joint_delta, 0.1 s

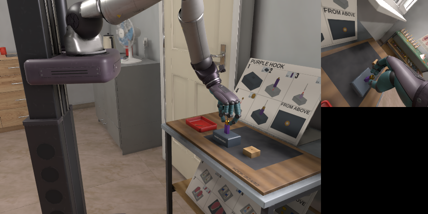R joints 28 74 46 105 61 -66 -45, 545 -4 101, 0 0 -100, 69 -72 0, 19, tips 15 29 124, 24 64 125, 7 64 125, -10 40 66, -22 39 60. Torso joints 806. Base. Camera 274 -898 461, 3 95 -32, 100 -4 -3

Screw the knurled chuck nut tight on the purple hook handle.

R582457449560273748323501t500500500i500500501m500499500r500500500l500500500 B500500500
